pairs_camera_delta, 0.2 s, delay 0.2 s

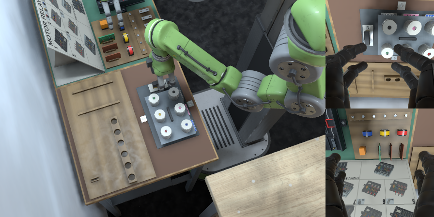R -186 -354 1276, -1 37 93, 33 88 -35, 126, tips 18 -74 147, 18 74 147, -18 74 147, -18 -74 147. L -4 -108 1224, -1 38 93, 33 87 -36, 44, tips 18 30 146, 18 -30 147, -18 -30 147, -18 30 147. Base. Camera 1261, 1 -37 -93

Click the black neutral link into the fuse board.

done
